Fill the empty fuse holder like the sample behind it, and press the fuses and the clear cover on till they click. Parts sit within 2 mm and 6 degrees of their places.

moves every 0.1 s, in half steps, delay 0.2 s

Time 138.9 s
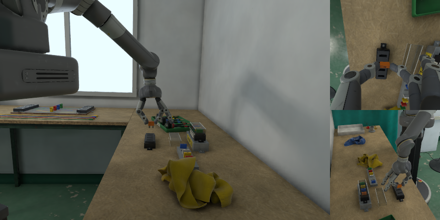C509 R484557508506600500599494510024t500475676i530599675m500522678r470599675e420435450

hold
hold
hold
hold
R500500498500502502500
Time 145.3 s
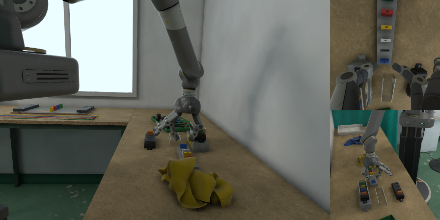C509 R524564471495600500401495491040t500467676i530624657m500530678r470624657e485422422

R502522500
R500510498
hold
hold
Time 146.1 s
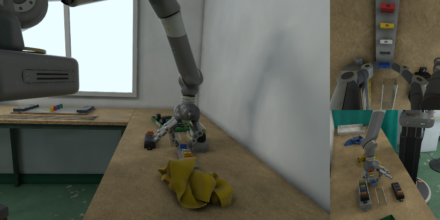C509 R524570471495600500401495491028t500473676i530624657m500524678r470624657e487426423

Rt500502498i500497503m500494497r500498501
Rt500505497i500493506m500489495r500494505
Rt500507497i500493506m500489496r500493506
Rt500508498i500492506r500492506
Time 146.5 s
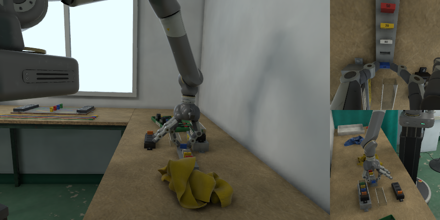C509 R524570471495600500401495491025t500474676i530622659m500522677r470622659e487426423

Ri500492506m500490497r500492506
Ri500492506r500492506
Ri500492505r500492505
R500490500i500492505r500492505
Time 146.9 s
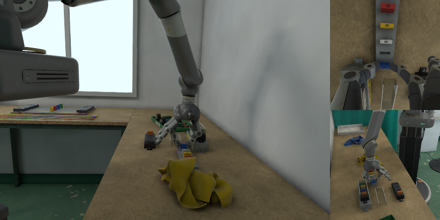C509 R524570471495600500401495491024t500475676i530612667m500522677r470613667e487426423

R500474500i500492505r500492505
R498452502i500492505r500492505
R496434503
R489434508500514500500
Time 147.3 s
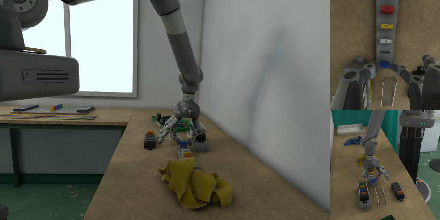C509 R524565471495600500401495491024t500475676i530603673m500522677r470603673e485421421

R478448515498536502500
R473466522498556502500e458476518
R473482520498572500500
R473494520500580500500
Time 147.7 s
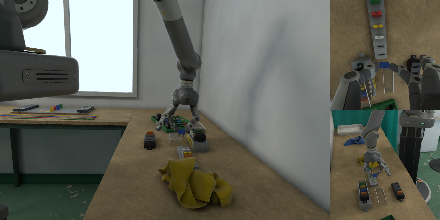C509 R520553474494600501402494516024t500475676i530600675m500522677r470599675e478413422

R469496523500582500500
R465498525500580500500
R464500528500580500500
R464500528500580500500
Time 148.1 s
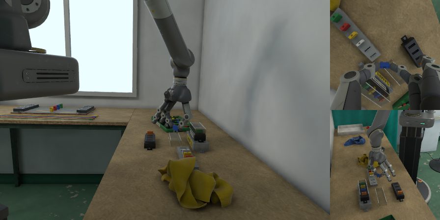C509 R513552479496600504430494571024t500475676i530599675m500522677r470599675e469411427

R465500525500580500500e436504534
R463500526498582500500e432508534
R464500528498582500500e436510532
R466500527500580498500e436512530
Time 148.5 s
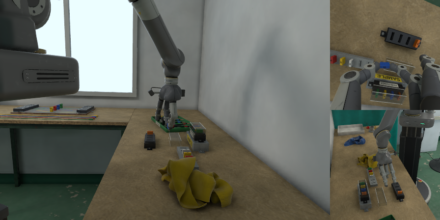C509 R505552485499600505486494599024t500475676i530599675m500522677r470599675e455412434

R466500527500580500500e433516528
R463500526500580500500
R464500528500580500500
R463502526500582500500
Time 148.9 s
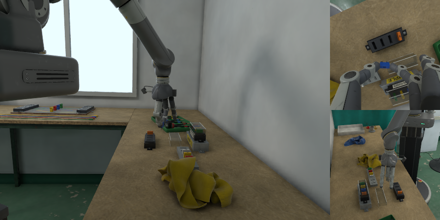C509 R497552491502600505547495588024t500475676i530599675m500522677r470599675e440416441

R467502525500582500500
R471504522500580500500
R478506517500578500500
R480514515500564500500
